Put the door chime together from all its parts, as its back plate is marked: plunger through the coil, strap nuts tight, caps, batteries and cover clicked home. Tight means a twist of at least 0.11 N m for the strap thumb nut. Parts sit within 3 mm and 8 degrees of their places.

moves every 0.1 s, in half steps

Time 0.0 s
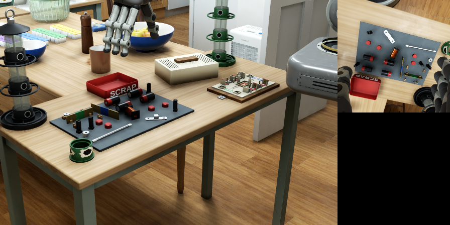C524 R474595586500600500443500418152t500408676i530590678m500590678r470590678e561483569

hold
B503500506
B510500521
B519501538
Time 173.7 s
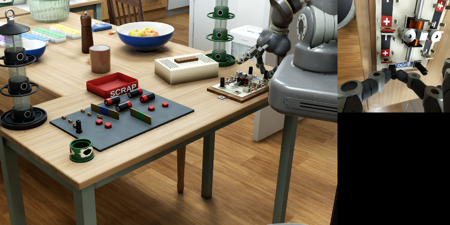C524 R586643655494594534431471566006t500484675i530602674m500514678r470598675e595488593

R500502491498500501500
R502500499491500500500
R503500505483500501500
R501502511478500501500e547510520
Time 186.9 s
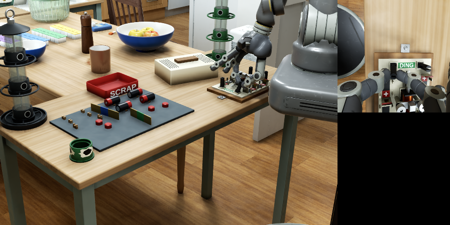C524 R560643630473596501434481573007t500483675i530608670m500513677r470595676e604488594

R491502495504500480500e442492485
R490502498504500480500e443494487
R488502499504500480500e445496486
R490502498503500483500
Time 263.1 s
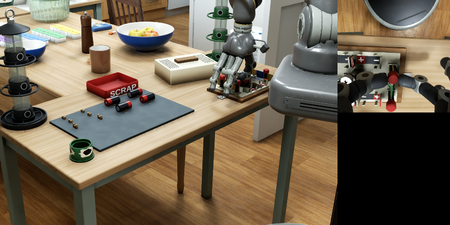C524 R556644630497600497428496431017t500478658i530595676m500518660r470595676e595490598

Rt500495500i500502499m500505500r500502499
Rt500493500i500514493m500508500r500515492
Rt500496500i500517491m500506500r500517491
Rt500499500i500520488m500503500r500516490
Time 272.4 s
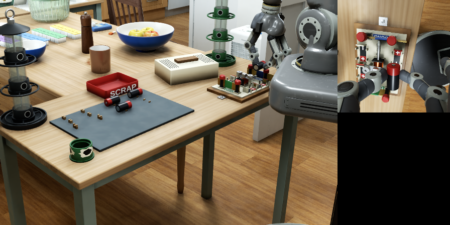C524 R579631646493600505573509432018t500478675i530594677m500519678r470596676e584485581

R519562507502512499500e487522557
R504546500e493516543
R499524498e495510522
R497508499e498502505
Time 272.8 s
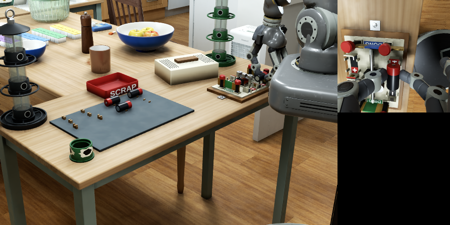C524 R581642647494600506569509428018t500478675i530594677m500519678r470596676e582489591

hold
hold
R501502502
R503504503500502500500
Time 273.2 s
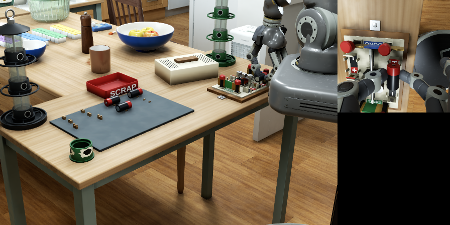C524 R581643647494600506569509429018t500478675i530594677m500519678r470596676e582489591

R503506501
R500508500
R500508500
R500506500
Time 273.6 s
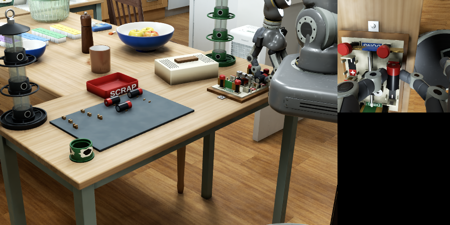C524 R581644647494600506569509428018t500478675i530594677m500519678r470596676e581490593

R500504500
hold
hold
hold
R499506498t500529486i500501500m500454473r500499500
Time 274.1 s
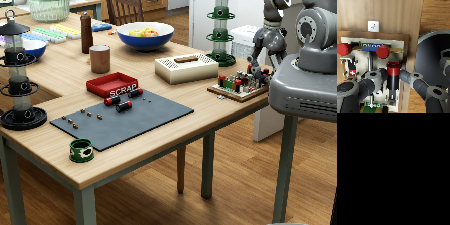C524 R581645647494600506569509428018t500478675i530594677m500519678r470596676e581490594

R499516498t500531485m500452471
R500518500t500532484m500452470
R502520499i500499500
R501522497
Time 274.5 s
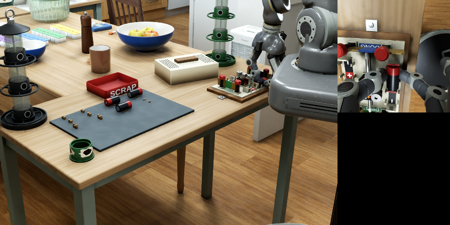C524 R581648647494600507569509428017t500478675i530594677m500519678r470595676e581491597

R501522497
R501522497
hold
R502508499
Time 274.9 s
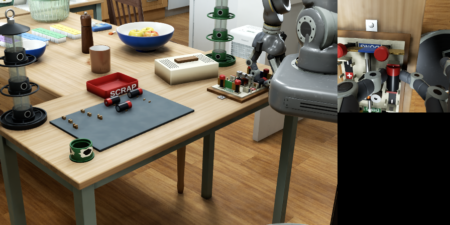C524 R581648647493600507569510428017t500478675i530594677m500518677r470595676e581491597

R502496499
R502496499
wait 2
R500500500
hold
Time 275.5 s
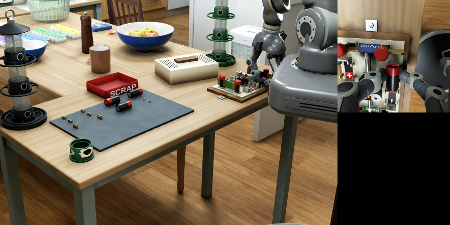C524 R581648647494600506569509428017t500477675i530594676m500518678r470595676e581491597

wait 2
Rt500520492m500469485
Rt500504499m500494498
Rt500499500m500501500
Rt500498500m500502500
Rt500497500m500503500
Rt500495500i500506497m500506500r500505498
Rt500494500i500516491m500507500r500515492
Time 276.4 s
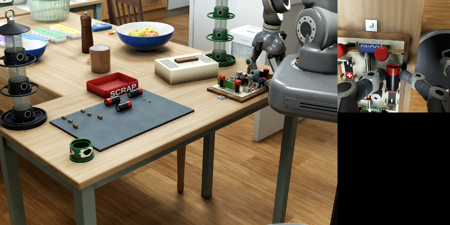C524 R581648647494600506569509428026t500473675i530595676m500523678r470596675e581491597

Ri500520488m500505500r500517491
Rt500499500i500520488m500502500r500516490
Ri500515489r500514490
R500490500i500510493r500512491
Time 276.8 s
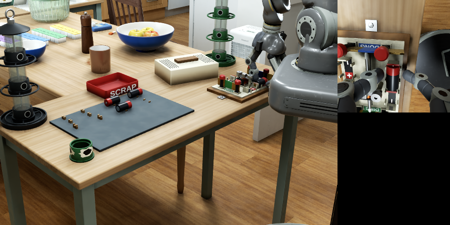C524 R581648647494600506569509428034t500470676i530619662m500527678r470616664e581491597

R500466500
R491444495500496500500i500503498r500504496
R466434485499484498500
R438442476499468498500r500501498
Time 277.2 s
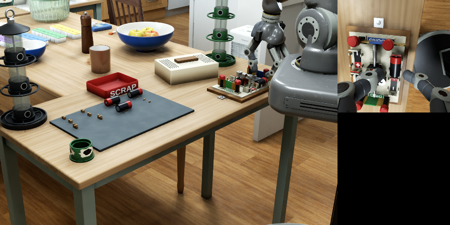C524 R578637645494600506573509432034t500470675i530625657m500527678r470621660e582486585

R412470468498450496500r500503497
R398492461498436496500i500501499r500503497
R393500459497428497500
R395500459498424496500r500503497
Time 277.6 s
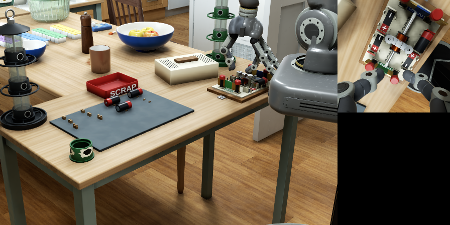C524 R557633637495600502596506472034t500470675i530623658m500527678r470619662e579485579

R397500459498420496500i500502498r500506495
R397500459498418496500
R400500460501418497500r500505496
R403500461501416497500r500503497
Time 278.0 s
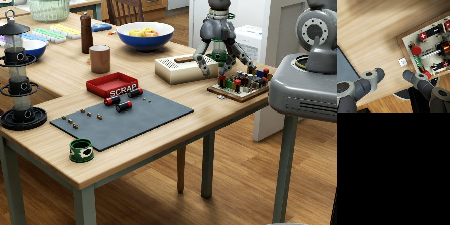C524 R537633629498600500596502527034t500470675i530623659m500527678r470623659e571486578

R403500461501414497500
R403500461501414497500e470514507
R404500461504416498500
R404500463504416500500
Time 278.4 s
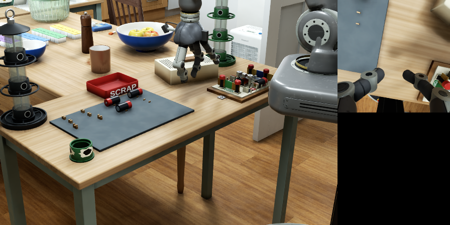C524 R512633619501600502552498586034t500470675i530623659m500527678r470625657e564490579

R402500460504416500500
R402500460504418500500
R402500460503420501500
R399502459503422501500
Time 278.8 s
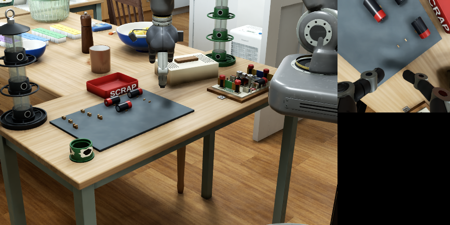C524 R493633611500600505497495600034t500470675i530623659m500527678r470625657e555494580

R397504459503424503500
R400512460503432503500
R411524466503442503500
R432536472502456504500
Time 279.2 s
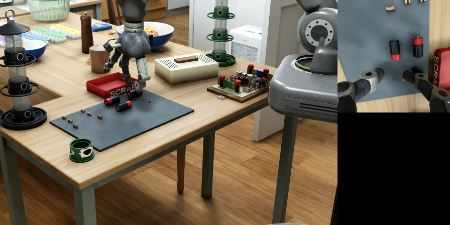C524 R468636602496600507440492579034t500470675i530623659m500527678r470625657e543502582

R462538485502472504500
R486532493501486502500e483520517
R497516499499496503500e495508513
hold
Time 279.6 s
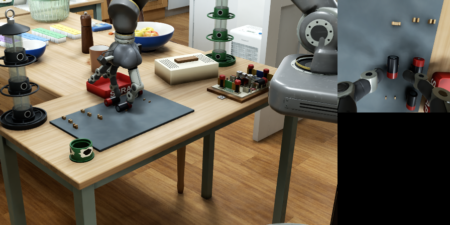C524 R462643599494600506429492570034t500470675i530623659m500527678r470625657e538506584

hold
R500500500500500500500
hold
hold
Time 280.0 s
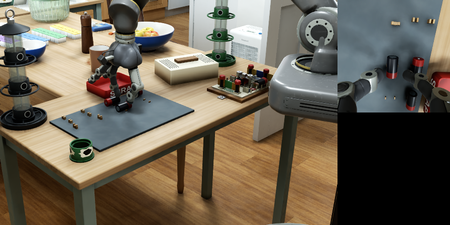C524 R462642599494600506429491570034t500470675i530623659m500527678r470625657e538506584

R500516500500506500500
R500530500500508500500
R500536500500506500500
R501530502
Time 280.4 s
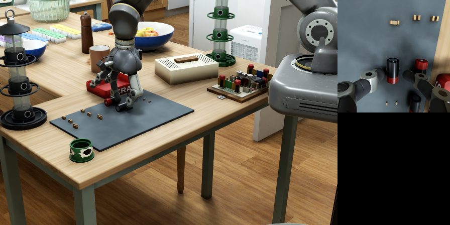C524 R462648599494600506432492573034t500470675i530623659m500527678r470625657e536509585

R500516500
hold
hold
hold
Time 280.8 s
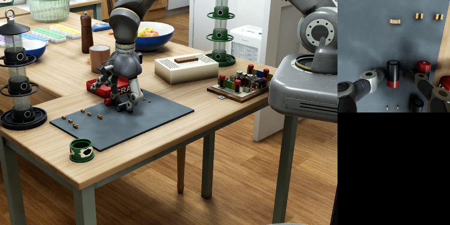C524 R462650599494600506432491573034t500470675i530623659m500527678r470625657e534510585

Rt500503500i500502498m500496500
Rt500504500m500495500
Rt500504500m500495500
Rt500504500m500495500
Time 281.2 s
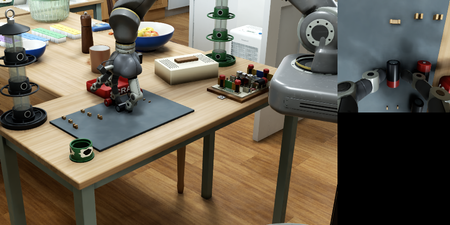C524 R462650599494600506432491573027t500473675i530622659m500523678r470625657e534510585

Rt500504500m500495500
Rt500504500m500495500
Rt500503499i500502498m500494498r500499501
Rt500511496i500499500m500481492r500494505
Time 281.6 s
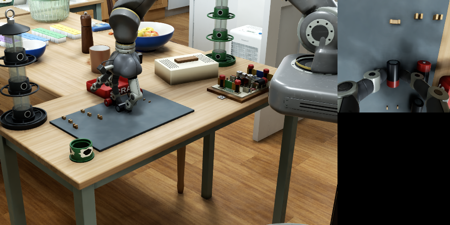C524 R462650599494600506432491573021t500476676i530622660m500521679r470625657e535510585

Rt500519492i500496503m500469484r500493506
Rt500522490i500493505m500466482r500492506
R501496502t500523491i500494504m500466483r500492506
R503476503500504500500t500522491i500497502r500492506
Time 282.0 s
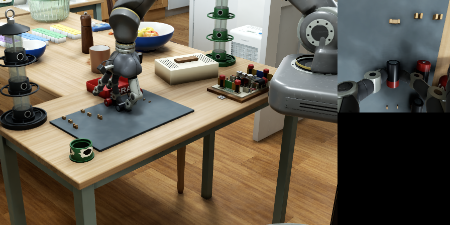C524 R463649600494600506433491573018t500477675i530608670m500519677r470615665e535510585

R512454508501514502500i500499500r500492505
R540442525503534501500r500492505
R569444543503556501500r500492505
R584460553503568503500i500504497r500492505
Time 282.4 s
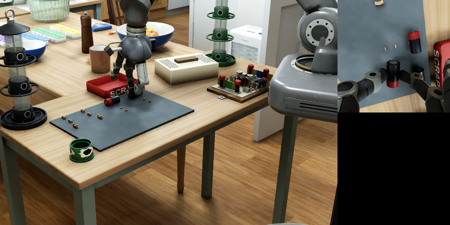C524 R473637607495599510460489591018t500477675i530603674m500519677r470605671e543501581

R591478557505576502500r500492505
R591492559506582499500r500493504
R590498560505584497500
R586500557505584497500e511494495
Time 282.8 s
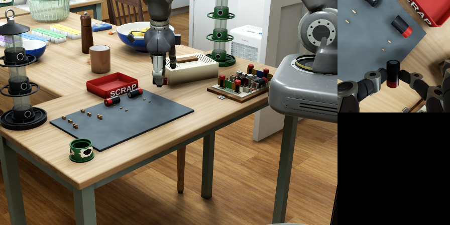C524 R494636620503599515521485597018t500477675i530602674m500519677r470597676e550495576

R586500557507588497500e506498499
R586500557506590495500
R584500558506588493500
R584502558504588494500
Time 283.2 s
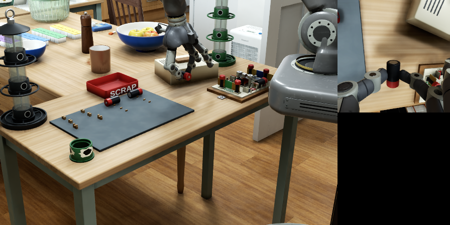C524 R513636632516598512577480560018t500477675i530602674m500519677r470597676e551495577

R584500558504588494500
R585500560503588492500
R586500562500586491500
R589500562500584491500
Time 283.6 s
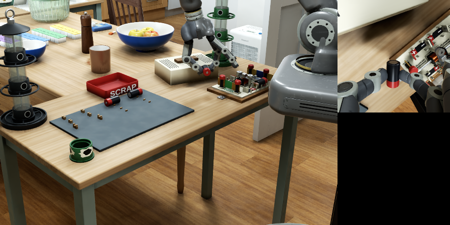C524 R533636646525597499597475498018t500477675i530602674m500519677r470597676e549498583

R590500562501582493500e500522553
R593500563499580494500
R594502564497574495500
R587508559498562496500
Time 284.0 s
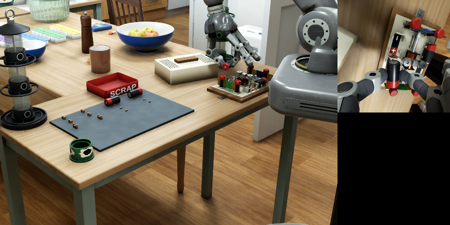C524 R551636658525596484580471448018t500477675i530602674m500518677r470597676e550504596

R576516549498548496500
R547526531499530498500
R519534513500514500500
R503522503
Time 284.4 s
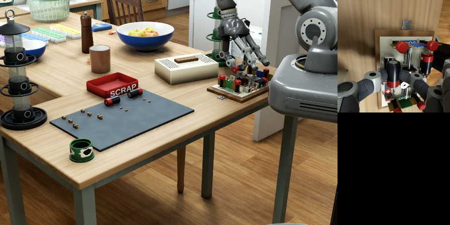C524 R562641665520595477564469430018t500477675i530602674m500518677r470597676e550510606

hold
hold
R500502500500500500500
R498506501500502500500
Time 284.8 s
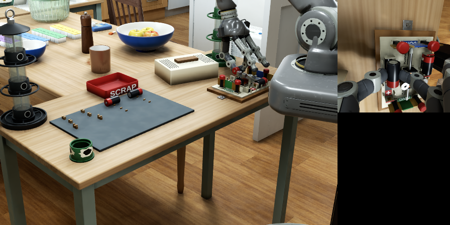C524 R562643665521595477564469429018t500477675i530602674m500519677r470597676e550511607

R498508501
R500508500
R500506500
R500506500
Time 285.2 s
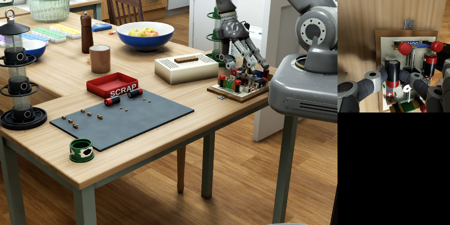C524 R562644665520595477563469429018t500477675i530602674m500519677r470597676e550512608

hold
hold
hold
R500504500
R500508500
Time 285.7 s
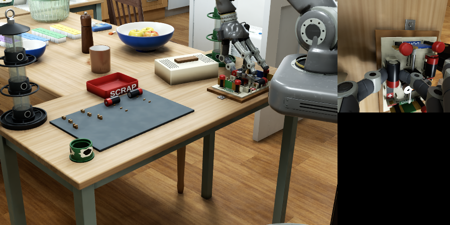C524 R562645665520595477563469429018t500477675i530602674m500519677r470597676e549513608

R500506500
R500506500
hold
hold
hold
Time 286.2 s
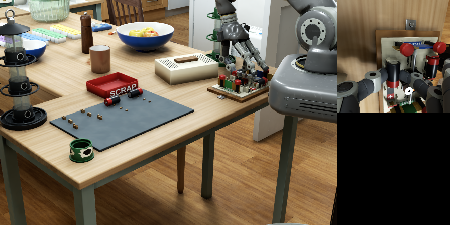C524 R562646665520595477563469429018t500478675i530602674m500519677r470597676e549513608

R500500500
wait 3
Rt500513495i500504498m500479491
Rt500502499i500501500m500496499
Rt500499500m500501500
Rt500498500m500502500
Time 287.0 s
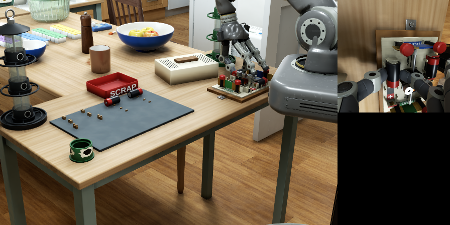C524 R562646665520595477563469429020t500477675i530603673m500520678r470597676e549513608

Rt500498500
Rm500501500
R500500500t500498500i500506497m500502500r500505497
R500494500m500503500
R500486500503500503500t500499500m500502500
